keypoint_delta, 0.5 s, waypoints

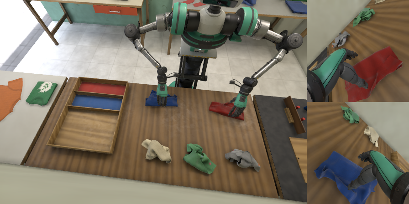R 87 904 521, 4 100 -1, 0 -1 -100, 96, tips 15 -10 124, 21 104 125, 4 103 125, -13 104 122, -28 102 104. L 576 903 440, -4 100 -1, 30 2 95, 96, tips 15 11 123, 21 -103 125, 4 -105 126, -13 -105 121, -28 -104 103. Base. Camera 962, 1 88 48, 100 -1 0

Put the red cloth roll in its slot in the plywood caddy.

R499520502501499495501499504t500501500i500500500m500500500r500500500l500500500 L500521498t500500500i500498499m500500499l500500500 B500500500
